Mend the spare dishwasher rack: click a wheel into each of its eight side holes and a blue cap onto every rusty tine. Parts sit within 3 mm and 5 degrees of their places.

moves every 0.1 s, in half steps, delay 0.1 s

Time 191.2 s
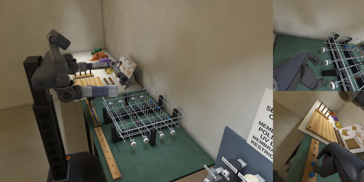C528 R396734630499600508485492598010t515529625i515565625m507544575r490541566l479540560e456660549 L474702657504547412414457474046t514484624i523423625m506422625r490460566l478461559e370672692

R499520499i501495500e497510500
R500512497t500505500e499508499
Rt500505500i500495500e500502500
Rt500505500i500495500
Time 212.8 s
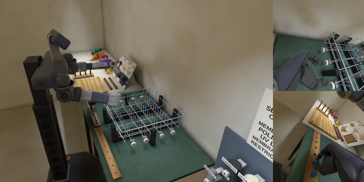C528 R403734613499600509486491599000t515536624i516557625m507544571r490540563l479540557e461665529 L474702657504547412414457474046t514484624i523423625m506422625r490460566l478461559e370671692

R509412495500514500500m500500497r500500497l500500498e511436500
R516396491500522500500e509432495
R522386485500530500500m500500497r500501497l500501498e506432489
R538384479500538500500e505432476 Le503498500
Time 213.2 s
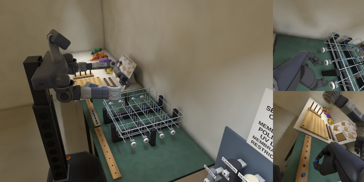C528 R406714612500600509499491600000t515536624i517557625m507544568r490540560l479540554e463653528 L474703657504547412414457474046t514484624i523423625m506422625r490460566l478461559e370672692

R556390469500542500500e502432455
R581414457500544500500m500500497r500501498l500501498e498444428
R601440450499542499500e493460408
R614460446500538500500e485474391
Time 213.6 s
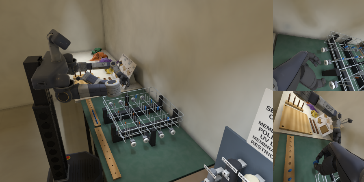C528 R421693604502600509531491595000t515536624i517557625m507544564r490541557l478542552e463639518 L474702657504547412414457474046t514484624i523423625m506422625r490460566l478461559e370671692

R618474445500534500500t502510497m500501499r500501499
R619484443500532500500
R618490442500532500500e469504411
R618496442499530499500e469502423
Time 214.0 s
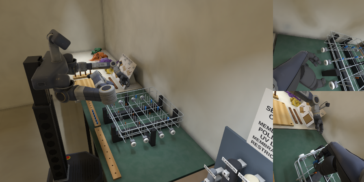C528 R447688592504600508555491583000t515536624i517557625m507545563r490542556l478542551e459636494 L474702657504547412414457474046t514484624i523423625m506422625r490460566l478461559e370671692

R619500440499528499500e468504437
R619502443500528500500e473510448
R617504443500528500500e479512462
R617508443500526497500e484512474
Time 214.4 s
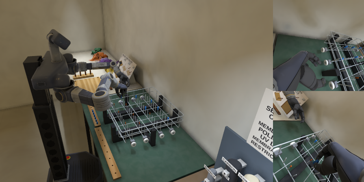C528 R474687579505600506572492569000t515536624i517557625m507545563r490542556l478542551e452637479 L474702657504547412414457474046t514484624i523423625m506422625r490460566l478461559e370671692

R612510444500524497500e489512483
R607510447500524500500e496512493
R604514450500524500500e500512497
R596518454500522497500
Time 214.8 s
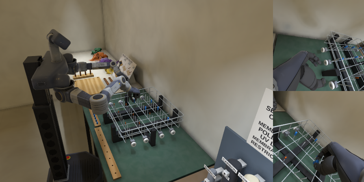C528 R499690567506600505583492555000t515536624i517557625m507545563r490542556l478542551e449640474 L474702657504547412414457474046t514484624i523423625m506422625r490460566l478461559e370671692

R588520456500518497500
R576524462499516499500
R566526468499514499500e511516515
R553524475501510499500e508512512
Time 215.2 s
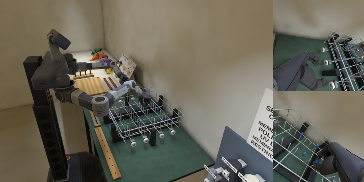C528 R518695557507600503590492543000t515536624i517557625m507545563r490542556l478542551e450644475 L474702657504547412414457474046t514484624i523423625m506422625r490460566l478461559e370671692

R539522480501508499500
R519514488
hold
hold
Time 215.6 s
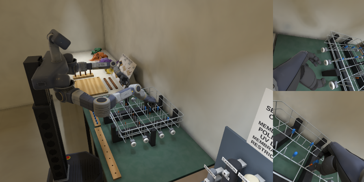C528 R526700554508600504592492539000t515536624i517557625m507545563r490542556l478542551e451646477 L474702657504547412414457474046t514484624i523423625m506422625r490460566l478461559e370671692

hold
R499498499
R499500499
R499508499497500500500
R497518500496500501500
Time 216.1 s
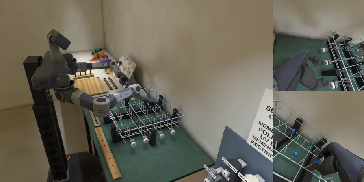C528 R526700554508600504592491538000t515536624i517557625m507545563r490542556l478542551e451646477 L474702657504547412414457474046t514484624i523423625m506422625r490460566l478461559e370671692

R499522501
R499522499
R499524499
R499526499
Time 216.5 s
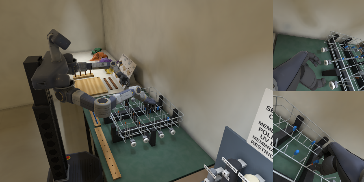C528 R526704554507600502592493539000t515536624i517557625m507545563r490542556l478542551e452648478 L474702657504547412414457474046t514484624i523423625m506422625r490460566l478461559e370671692

R497518500
Rt503510497r500501499
hold
hold
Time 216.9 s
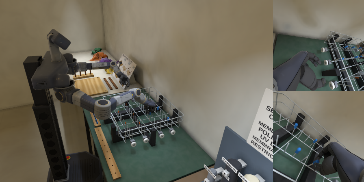C528 R526708554507600502592492539000t515536624i517557625m507545563r490542556l478542551e452651478 L474702657504547412414457474046t514484624i523423625m506422625r490460566l478461559e370671692

R499498499t501505499i500496499
R499496499t499500500i500499500r500499500
R499496499t499498500i500501500
R499494499t499497500i500503500
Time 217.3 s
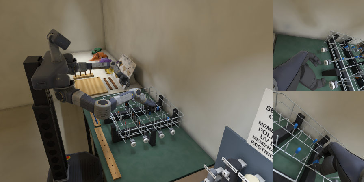C528 R526708554507600502592493539001t516535624i516558625m507545563r490543556l478542551e452651478 L474702657504547412414457474046t514484624i523423625m506422625r490460566l478461559e370671692

R496484498498500504500t500497500i500503500
R493472498497500508500i500503500e505476509 Le503500500
R486476494498500510500t500498500m500500502r500500503l500500502e504476504
R481486491498500510500i499501500m500499507r500499504l501498505
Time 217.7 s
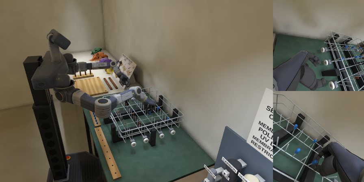C528 R525705554504600501592496539006t515532625i516561625m507545563r490542556l478542551e452648479 L474702656504547412414457474046t514484624i523423625m506422625r490460566l478461559e370671692

R486496491t500499500i499501500m500499505r500499507l501497504
R492506494i499501500m500497505l501498505
R495516494m500498504l500500503
R496522493r500500502l500500503
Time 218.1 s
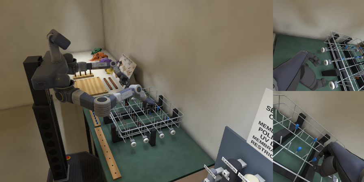C528 R522703553500600500592500539007t515531624i516563625m507543569r490541562l479539556e452646478 L474702657504547412414457474046t514484624i523423625m506422625r490460566l478461559e370671692

R495532491r500500502
R495540489m499501501
R495540489i500503501m499501501r500500502
R495540489i499504502
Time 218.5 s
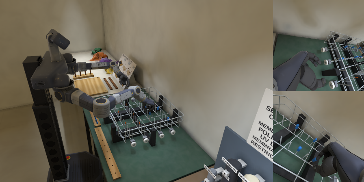C528 R522704553503600502592497539005t515531624i516561624m507542572r490541565l479539559e451648477 L473702657504547412413457474046t514484624i523423625m506422625r490460566l478461559e370671692

Rm500501501
Rm500501501
R493536490t500498500i499507503m500501501
R495516494i499509503m500501501
R493496498
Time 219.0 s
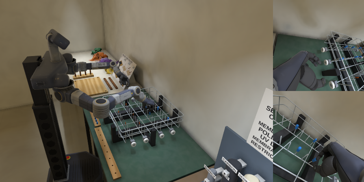C528 R523704553503600502592496539006t515530624i516560624m506543573r490541566l479539559e451649477 L473702657504547412413457474046t514484624i523423625m506422625r490460566l478461559e370671692

R483480508497498506500i499508502m500500501e503478503 Le500500500
R467466514499494501500i499507501e499470499
R450458520500490500500i500498499
R435458525500486500500i500496498
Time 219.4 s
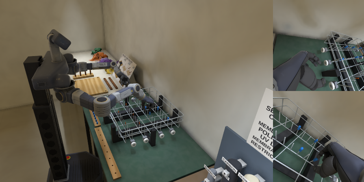C528 R519701554500600500591500541012t515529624i515570627m506543574r490541566l479539559e451644477 L474703656504547412414457474046t514484624i523423625m506422625r490460566l478461559e370671692

R424464530501480499500i500496499
R417470534503478500500e492484491
R410474538501476501500i500499500e493482493
R401476543501472501500e496488496
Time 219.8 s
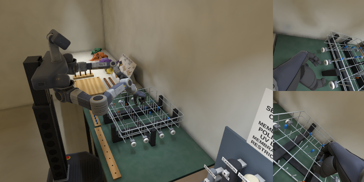C528 R503692561501600501585499553011t515529624i515566626m506543574r490541566l479539559e449640474 L474702657504547412414457474046t514484624i523423625m506422625r490460566l478461559e370671692

R392482546503470500500e499490501
R387486546501468499500
R384488548501468499500
R382492550501466501500e516498523
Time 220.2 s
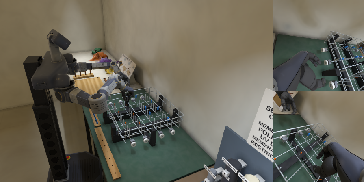C528 R480688572501600502571498571010t515529624i515565626m506543574r490541566l479539559e448638473 L474702657504547412414457474046t514484624i523423625m506422625r490460566l478461559e370671692

R381496551501464501500e522496532
R381498551503464500500e525498542
R381502551503464500500e529498552
R381508548503462500500e532506563
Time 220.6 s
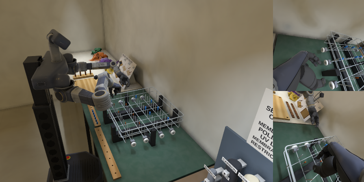C528 R454687584501600503549497587010t515529624i515565626m506543574r490541566l479539559e453637480 L474702657504547412414457474046t514484624i523423625m506422625r490460566l478461559e370671692

R381516548503460500500e534512572
R384526548503456500500e533516582
R389542546503452500500e527528587
R400558542503448500500e521544581
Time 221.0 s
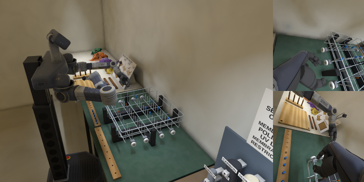C528 R428691595500600505520495598010t515529624i515565626m506543574r490541566l479539559e460638497 L474702657504547412414457474046t514484624i523423625m506422625r490460566l478461559e370671692

R423584531504446502500e512558560
R446608521506448500500e504566534
R467616512504454499500e501560524
R479610506504460499500e498548521
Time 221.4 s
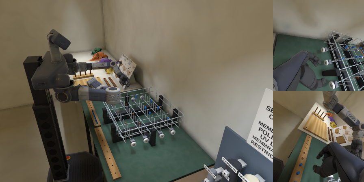C528 R410709603498600507480493598010t515529624i515565626m506543574r490541566l479539559e463650512 L474703657504547412414457474046t514484624i523423625m506422625r490460566l478461559e370672692

R487592504503474500500e497540517
R493568501501486501500e497530511
R497534497e497516503
R499510496e499506499
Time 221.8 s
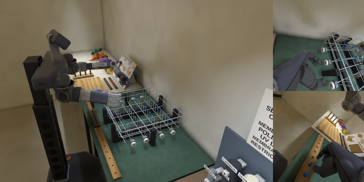C528 R406729605496600507459492591010t515529624i515565626m506543574r490541566l479539559e463659516 L474702657504547412414457474046t514484624i523423625m506422625r490460566l478461559e370671692

hold
hold
R497510500
R494522500
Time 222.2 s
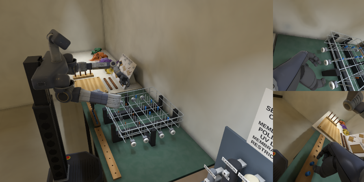C528 R406731604496600508459491591010t515529624i515565626m506543574r490541566l479539559e462660516 L474702657504547412414457474046t514484624i523423625m506422625r490460566l478461559e370671692

R496526498
R499524499501500499500t500504500i501495500
R499520499t500505500i501494500
R497512497t500505500i501494500
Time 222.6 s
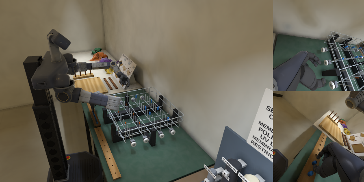C528 R406736605496600508459491591009t515529624i515564626m506543574r490541566l479539559e462664516 L474702657504547412414457474046t514484624i523423625m506422625r490460566l478461559e370671692

Rt500505500i500494500
R499500499t500505500i500494500
R499500499t500502499i500497499
Rt500506498i501493497m500500499r500500499
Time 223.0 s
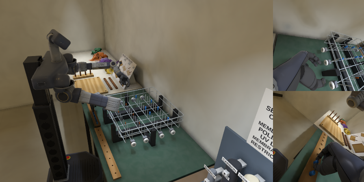C528 R406738605496600508459491591001t515534625i516558626m506543574r490541566l479539559e461666516 L474702657504547412414457474046t514484624i523423625m506422625r490460566l478461559e370671692

Rt501510496i502490495m500500497r500500497l501500497
R499496499i502490496
R499478499t501511497m500500497r500500497
R499456496500502500500m500500497r499500497l500500498
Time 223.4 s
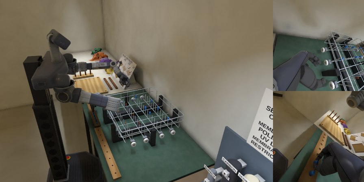C528 R406738605496600508459491591000t515535624i516557625m506544572r491540564l479539557e461666516 L474702657504547412414457474046t514484624i523423625m506422625r490460566l478461559e370671692

R502432496500506500500m500500497l500500498e509452497
R504414496500510500500m500500497r500500497l500501498e509442495
R507398496500514500500
R511384495500520500500m500500497r500501497l500501498
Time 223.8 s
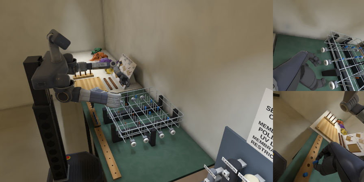C528 R407723605497600508463491592000t515535624i516557625m506544569r490540561l479540555e463656515 L474702657504547412414457474046t514484624i523423625m506422625r490460566l478461559e370671692

R524380491500528500500e501428475 Le503500500
R542384486500534500500e493422463
R570404481500536500500m500500497r500501498l500501498
R597430475500540500500
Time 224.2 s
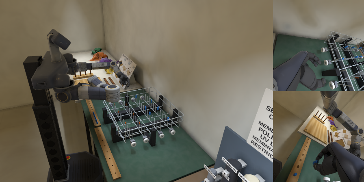C528 R413698603499600509482491598000t515535624i516557625m506544566r490541558l478541553e463641508 L474702657504547412414457474046t514484624i523423625m506422625r490460566l478461559e370671692

R617458470500540500500
R623480467500536500500m500501499r500501499e476494427
R626496467500534500500e477500440
R624506469499534499500e482510451
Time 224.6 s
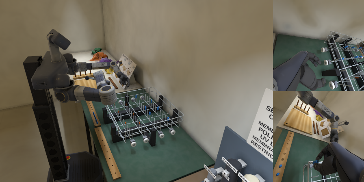C528 R437687597501600509512491599000t515535624i516557625m506544563r490542556l478542551e458636491 L474702657504547412414457474046t514484624i523423625m506422625r490460566l478461559e370671692

R617516470499530499500e486512467
R611522473500528500500e490514474
R600530475501524499500
R583536477500520497500
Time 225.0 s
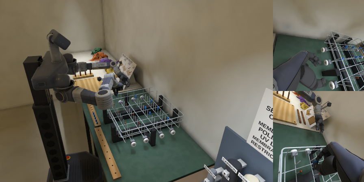C528 R464690590502600508535492593000t515535624i516557625m506545563r490543556l478542551e454639483 L474702657504547412414457474046t514484624i523423625m506422625r490460566l478461559e370671692

R560538482499514499500
R540534487500510500500
R519520494
hold
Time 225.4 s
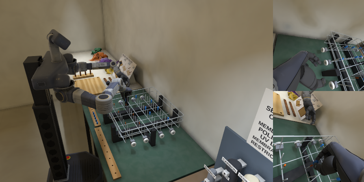C528 R479698587503600508545492589000t515535624i516557625m506545563r490543556l478542551e454644481 L474702657504547412414457474046t514484624i523423625m506422625r490460566l478461559e370671692

hold
hold
R499500499
hold
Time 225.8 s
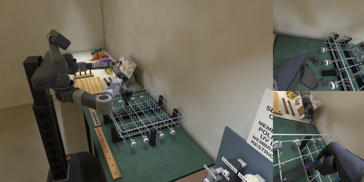C528 R480699586504600508546492589000t515535624i516557625m506545563r490543556l478542551e454645481 L474702657504547412414457474046t514484624i523423625m506422625r490460566l478461559e370671692

R499506499497500500500e504492507
R500514500493500501500
R499520501
R497522500
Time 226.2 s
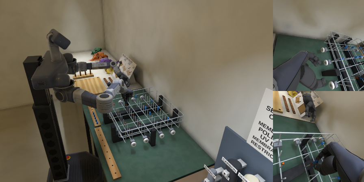C528 R480702587503600504546495589000t515535624i516557625m506545563r490543556l478542551e455644483 L474702657504547412414457474046t514484624i523423625m506422625r490460566l478461559e370671692

R497524497
R500526497
R499516499
hold
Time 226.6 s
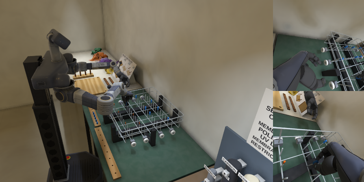C528 R480707587503600504546495589000t515535624i516557625m506545563r490543556l478542551e455647484 L474702657504547412414457474046t514484624i523423625m506422625r490460566l478461559e370671692

R496500498
hold
hold
hold
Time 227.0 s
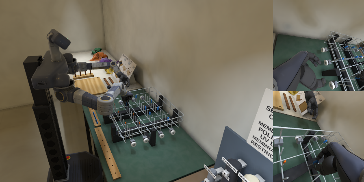C528 R480707587503600504546495589000t515535624i516557625m506545563r490543556l478542551e455648484 L474702657504547412414457474046t514484624i523423625m506422625r490460566l478461559e370671692

R499496499t500505499i500495499
R499494499t499500500i500499500
Rt500498500i500501500
R499496499t500497500i500502500
